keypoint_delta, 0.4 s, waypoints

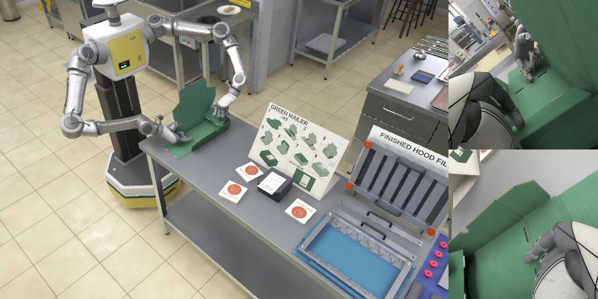R -210 1200 1445, 61 21 77, 50 65 -58, 60, tips 10 -2 134, 17 102 136, 7 47 80, -10 43 71. L -27 1188 1531, -12 98 -13, 69 18 71, 18, tips 15 -23 123, 19 -67 119, 7 -47 75, -11 -44 66. Base. Camera 1245, 0 68 73, 100 1 0

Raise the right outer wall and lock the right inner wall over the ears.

R499521500495486506503510497t500502500i489527489m500500500r499503503 L496516499491498493509503512t502487498i499501503m500500500r500500501 B500500500
